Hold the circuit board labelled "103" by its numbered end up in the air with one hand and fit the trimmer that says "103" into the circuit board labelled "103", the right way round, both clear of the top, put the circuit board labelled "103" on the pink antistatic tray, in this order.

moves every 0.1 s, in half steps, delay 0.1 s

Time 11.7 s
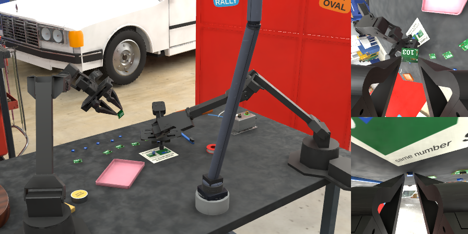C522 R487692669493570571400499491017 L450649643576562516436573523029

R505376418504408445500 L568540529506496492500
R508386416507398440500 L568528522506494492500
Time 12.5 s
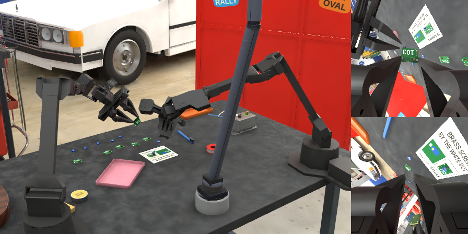C522 R490671647474577559489558419014 L463658646578559520438575523029

R492420447529388453500
R485418450533386455500
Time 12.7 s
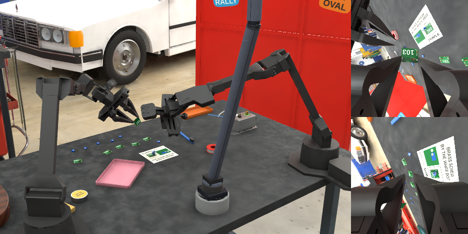C522 R490667643469577555526563426014 L463658647578559520438575523029

R473414455538386461500
R463412458542386466500
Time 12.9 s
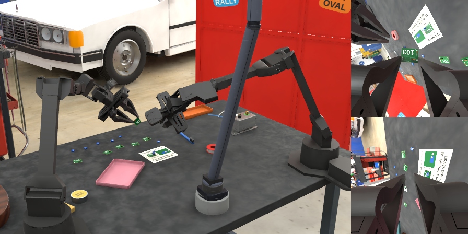C522 R489664640465578552550562440014 L463658646578559520438575523029

R448420465545388470500
R433428475550390472500
